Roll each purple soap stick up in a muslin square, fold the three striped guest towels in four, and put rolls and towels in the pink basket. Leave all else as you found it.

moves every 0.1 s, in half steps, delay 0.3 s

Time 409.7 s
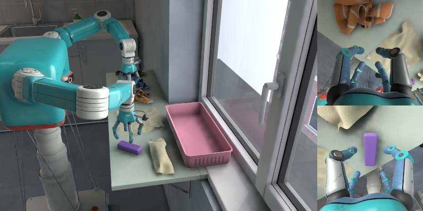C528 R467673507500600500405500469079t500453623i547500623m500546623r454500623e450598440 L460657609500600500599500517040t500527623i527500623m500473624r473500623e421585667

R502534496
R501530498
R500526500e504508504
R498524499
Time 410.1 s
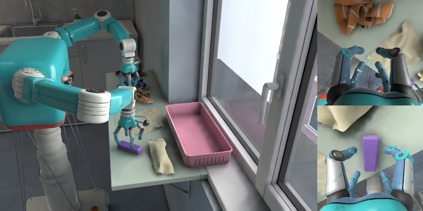C528 R467680507500600500405500469079t500453623i547500623m500546623r454500623e450602440 L460657609499600500599500517040t500527623i527500623m500473624r473500623e421585667

R497518501
R498512499
R498506499
L498498499
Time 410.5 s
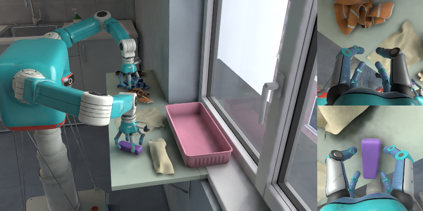C528 R468686507500600500405500469079t500453623i547500623m500546623r454500623e451605441 L460657609499600500599500517040t500527623i527500623m500473624r473500623e421586667

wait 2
Rt500505500i495500500m500495500r505500500
hold
Rt500505500i495500500m500495500r505500500
Rt500505500i495500500m500495500r505500500
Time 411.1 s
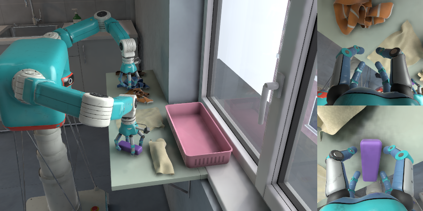C528 R467687507500600500405500469079t500453623i547500623m500546623r454500623e451605442 L460657609500600500599500517040t500527623i527500623m500473624r473500623e421586667

Rt500505500i495500500m500495500r505500500
Rt500505500i495500500m500495500r505500500
Rt500505500i495500500m500495500r505500500
Rt500505500i495500500m500495500r505500500
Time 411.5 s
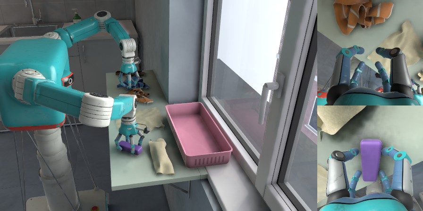C528 R467687507500600500405500469067t500460623i541500623m500540623r459500623e451605441 L460657609499600500599500517040t500527623i527500623m500473624r473500623e421586667

Rt500505500i499500500m500495500r505500500
Rt500503499i495500499m500496499r505500499
Rt500509497i485500496m500486496r514500496
Rt500516495i475500492m500477492r523500492
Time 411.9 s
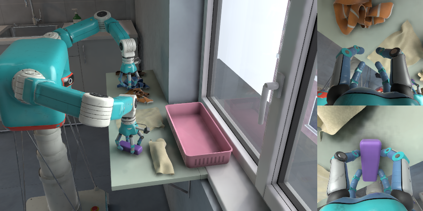C528 R467687507500600500405500469056t500466623i536500623m500535623r465500623e451605441 L460657609499600500599500517040t500527623i527500623m500473624r473500623e421586667

Rt500518494i474500491m500474491r526500491
hold
Rr524500491
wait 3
R497486501
R499474502
R498464504
R496458507
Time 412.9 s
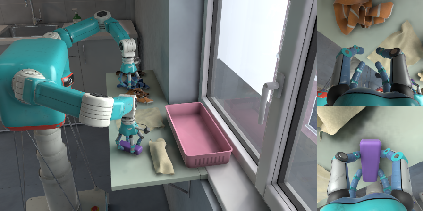C528 R467686507500600500405500469053t500467623i535500623m500533623r466500623e451605441 L460657609499600500599500517040t500527623i527500623m500473624r473500623e421586667

R497460519500506500500
R502466532500514500500
R503478548500524500500
R503486562500532500500
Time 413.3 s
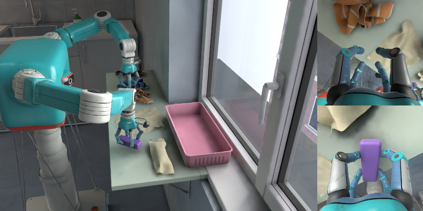C528 R467679509500600500404500471053t500467623i535500623m500533623r466500623e451601442 L460657609500600500599500517040t500527623i527500623m500473624r473500623e421586667

R502488568500532500500
R502488568500532500500
R502488568498534499500
R504488569498534499500
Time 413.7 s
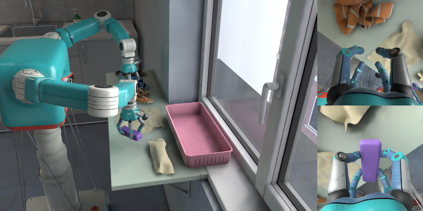C528 R468675522499600500400499492053t500467623i535500623m500533623r466500623e457602452 L460657609499600500599500517040t500527623i527500623m500473624r473500623e421586667

R504488569501534498500e517496564
R502488568501534498500
R500490567500534500500
R501492565500532500500
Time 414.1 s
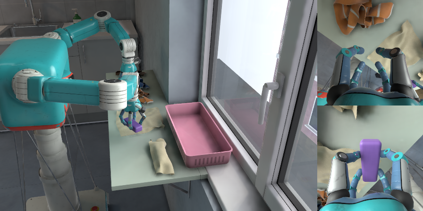C528 R469674537500600500402500518053t500467623i535500623m500533623r466500623e462603467 L460657609499600500599500517040t500527623i527500623m500473624r473500623e421586667

R501500561501526498500
R501506556501520498500
R500510554500516500500
R499512551500514500500
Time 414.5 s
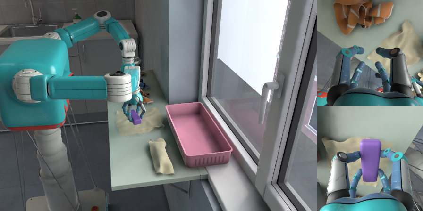C528 R470673550499600500408499539053t500467623i535500623m500533623r466500623e463603478 L460657609500600500599500517040t500527623i527500623m500473624r473500623e421586667

R500514549501514498500
R500514545501514498500
R499516533500510500500
R500518522500506500500
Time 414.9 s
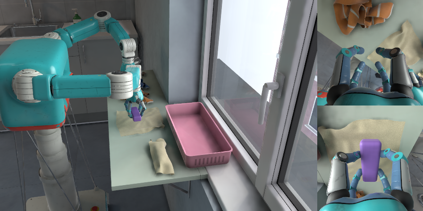C528 R470676563500600500414500552053t500467623i535500623m500533623r466500623e463607493 L460657609500600500599500517040t500527623i527500623m500473624r473500623e421586667

R499518511
R499518502
R498520499
R497520501e497508501
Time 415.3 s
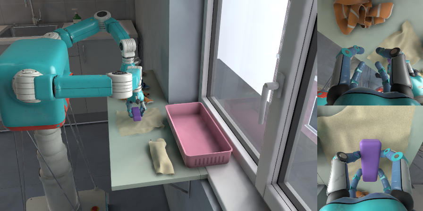C528 R470681569499600500417500556053t500467623i535500623m500533623r466500623e462611499 L460657609499600500599500517040t500527623i527500623m500473624r473500623e421586667

R497514501e498504504
R498508499
hold
R500498500
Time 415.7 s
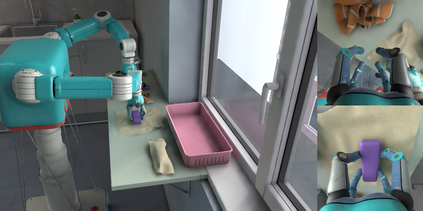C528 R470686569499600500417500556053t500467623i535500623m500533623r466500623e462613499 L460657609500600500599500517040t500527623i527500623m500473624r473500623e421585667

hold
hold
Rt500513496i481500494m501482494r518500494
Rt500504499i493500499m500493499r506500499
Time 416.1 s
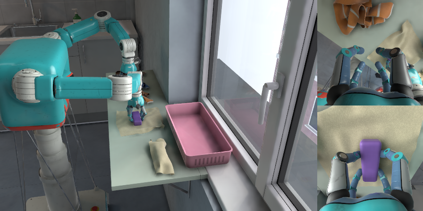C528 R470687569499600500417500556053t500467623i535500623m500533623r466500623e462613499 L460657609499600500599500517040t500527623i527500623m500473624r473500623e421585667

Rt500499500i501500500m500501500r499500500
Rt500498500i502500500m500502500r498500500
Rt500497500i503500500m500503500r497500500
Rt500496500i504500500m500504500r496500500
Rt500493500i506500500m500506500r494500500
hold
R498498499t500497500i502500500m500503500r497500500
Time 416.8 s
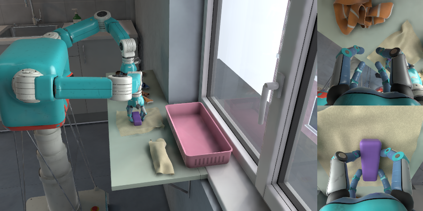C528 R470687569499600500417500556060t500464623i538500623m500537623r463500623e462613499 L460657609500600500599500517040t500527623i527500623m500473624r473500623e421585667

hold
hold
hold
hold
hold
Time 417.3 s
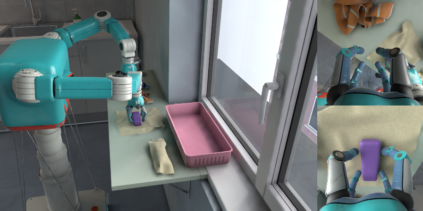C528 R470687569499600500417500556070t500458623i542500623m500541623r458500623e462613499 L460657609499600500599500517040t500527623i527500623m500473624r473500623e421585667

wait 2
R498486499t500508500i492500500m500492500r508500500 L496500498t500498499i497500499m500505498r504500499
R498474499t500512500i488500500m500488500r512500500 L493502496t500490497i486500495m500515494r514500495
R498464499t500512500i488500500m500488500r512500500 L490504497t500497499i495500499m500506498r505500498
R497458496t500506500i495500500m500491500 L488506496t500490496i486500494m500514494r514500494
R493458492500496500500t500507498i490500497m500490497r510500497 L487508491t500500501i500500501m500499502r500500501
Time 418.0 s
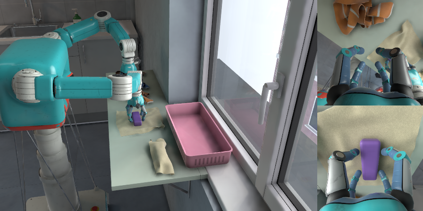C528 R470684569500600500417500556059t500464623i537500623m500537623r463500623e462612499 L459658609500600500599500517034t500524622i524500622m500477622r477500622e421586667

R491466487500492500500t500508498i488500497m500489497r511500497 L487510487t500503502i505500503m500493503r494500503
R485476477500482500500t500504500i495500500m500496500r504500500 L485512481
R479484470500472500500t500502501i498500502m500499502r501500502 L480514477
R478488464500468500500t500501500i498500500m500498500r501500500 L479514474m500497501
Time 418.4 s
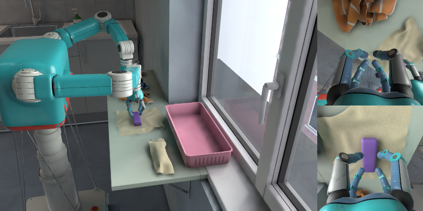C528 R469676567500600500416500554037t500474622i526500622m500525621r475500621e463607496 L457660607500600500599500517023t500520622i517500621m500483621r483500621e422587666

R476492463500466500500t500509497i487500495m500487495r513500495 L480514472
R476492463500466500500t500502500i496500499m500496499r504500499e502486465 L478516471i501500500
R476492463499466502500t500506498i490500497m500491497r509500497 L478516471
R476490463499466502500t500495502i507500503m500508503r493500503 L480516472
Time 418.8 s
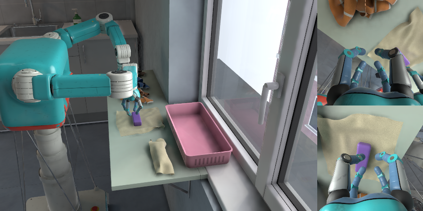C528 R465674559500600500405500532029t500478622i521500622m500521621r478500621e464606488 L453664601500600500599500517034t500523623i523500623m500476623r476500623e424588663

R476494463500468500500m500507503 L479516474
R479498465500470500500 L481518475
R479506470500470500500t500498501 L485524477
R481518475500474500500 L488530479
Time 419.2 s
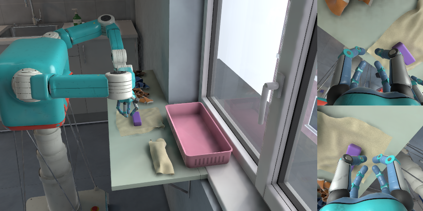C528 R460673552500600500401500510025t500480622i518500621m500518621r482500621e464603483 L450668596500600500599500517034t500524623i524500623m500476623r476500623e427590660

R484526479500476500500 L492534480
R485530481499478502500 L493536483
R487530482500480500500 L493534483
R489524486500484500500 L495526488
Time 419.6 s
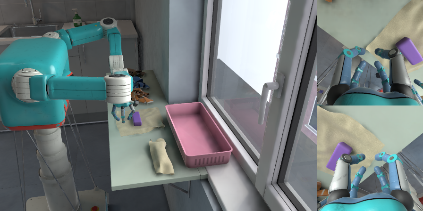C528 R456677546500600500401500486034t500476623i524500623m500523623r476500623e463605476 L447675590500600500599500517034t500524623i524500623m500476623r476500623e430595655

R492516489500488500500 L496516491
L497508496
R498500499500498500500
L498498499
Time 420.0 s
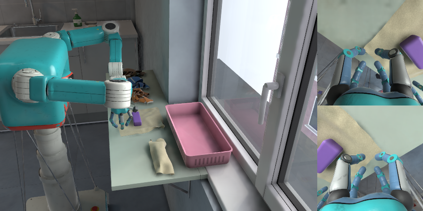C528 R454683543500600500404500474034t500476623i524500623m500523623r476500623e463608474 L446682587500600500599500517034t500524623i524500623m500476623r476500623e432599652

hold
R497498501 L498498499
R498504499 L498504499
R499510497 L497510496
R499516497 L498516495e504508491
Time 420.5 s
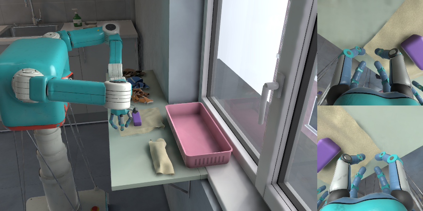C528 R454683542500600500404500473034t500476623i524500623m500523623r476500623e463608474 L446682587500600500599500517034t500524623i524500623m500476623r476500623e432600652

R499520497 L498520495e505508489
R498520499 L498518495
R498514499 L499514497
R498508499 L498508499
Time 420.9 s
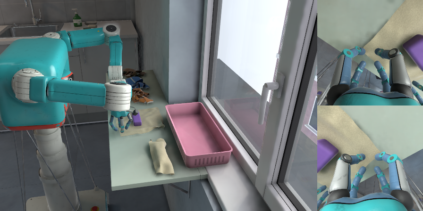C528 R454687542499600500404499473034t500476623i524500623m500523623r476500623e463611473 L446686586500600500599500517034t500524623i524500623m500476623r476500623e433602650

R498504499 L498504499
R498502499
Rr500500501
hold
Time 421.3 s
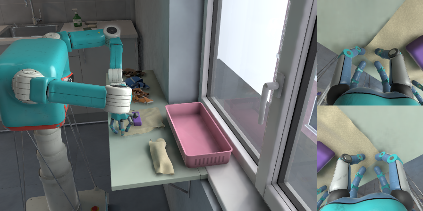C528 R454689542500600500404500473033t500476623i524500623m500523623r476500623e463613474 L446689586500600500599500517034t500523623i524500623m500476623r476500623e434603649

hold
R497502501t500505500i496500500m500495500r504500500 Lt500496500i495500500m500505500r504500500
R498502504 L499502497
R498502504m500494500r504500500 L498502495t500496500m500505500r504500500
R498502504t500505500i496500500m500494499r504500500 L498500495t500496500i495500500m500505500r504500500
R498502504i496500501m500495500r504500501 L498500495t500496500i496500500m500505500r504500500
R497502505t500504501m500495500r504500501 L499500493t500496500i496500500m500505500r504500500
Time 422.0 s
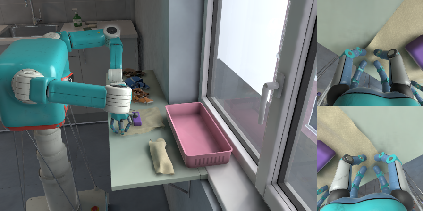C528 R454689543500600500404500473025t500481623i521500623m500519623r480500623e463613474 L446689585500600500599500517026t500519623i519500623m500480623r480500623e434603649

R496502504t500504500i496500500m500495500r504500500 Lt500496501i496500501m500505500r504500501
R498502504t500505500i495500500m500495500r504500500 L500500496t500496501i496500501m500505500r504500501
R498502504t500505500i495500500m500494500r505500500 L500500496t500496500i495500500m500506499r504500500
R498502504t500505500i495500500m500494499 L498502495t500495500i494500500m500506500r505500500
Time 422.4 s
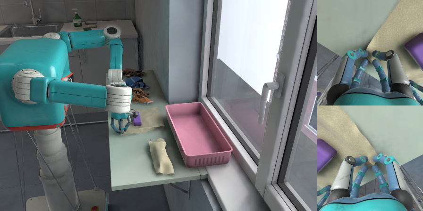C528 R453689544500600500404500473016t500485623i517500623m500515624r485500623e463613475 L446689584500600500599500517016t500515623i515500623m500485623r484500623e434604648

Rt500501500i494500500m500493499r505500500 L499502497t500495500i494500500m500505500r506500500
Ri493500499m500492499r505500500 Lt500495500i495500500m500505500
Ri495500499r505500500 Lt500494500i494500500m500506500r506500500
R498504499i499500499m500491499r505500500 Lt500493499i493500499m500508500
